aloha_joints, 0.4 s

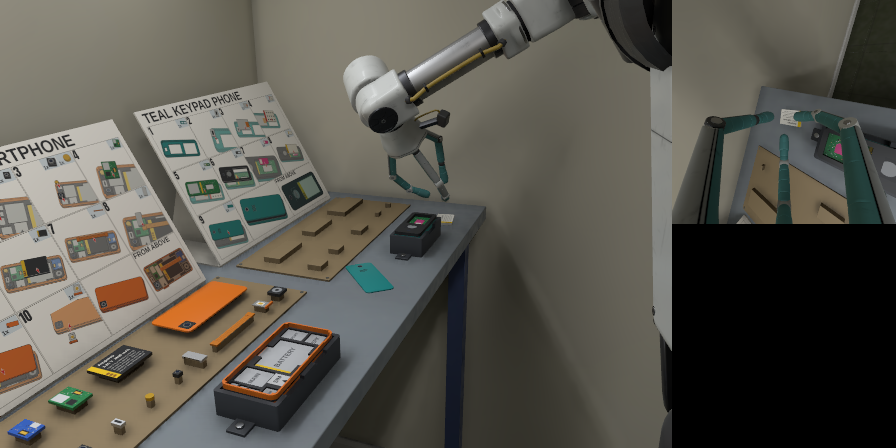R joints 59 100 -88 103 59 -88 -43, 219 -814 76, -39 -52 -76, 42 64 -65, 35, tips 0 -24 200, 21 12 199, -21 12 200. Torso joints 368. Base. Camera 204 380 431, 17 -93 -33, -99 -17 -4
[1.027, 1.738, -1.531, 1.789, 1.025, -1.543, -0.757, 0.20, 0.000, -0.024, 0.200, 0.021, 0.012, 0.199, -0.021, 0.012, 0.200, 0.368, 0.000, 0.000, 0.000]

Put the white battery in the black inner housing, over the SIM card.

[0.951, 1.921, -1.701, 1.942, 0.716, -1.115, -0.898, 0.20, 0.000, -0.024, 0.200, 0.021, 0.012, 0.199, -0.021, 0.012, 0.200, 0.368, 0.000, 0.000, 0.000]
